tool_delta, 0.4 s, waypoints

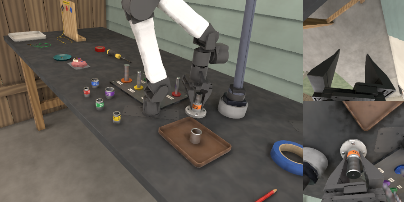R 190 398 682, 0 100 -1, -99 0 -10, 35. L 595 318 286, 0 100 3, 100 0 0, 75. Camera 424, 3 49 87, 100 -6 0

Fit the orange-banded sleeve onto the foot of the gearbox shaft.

R500501499500500500521 L500500500
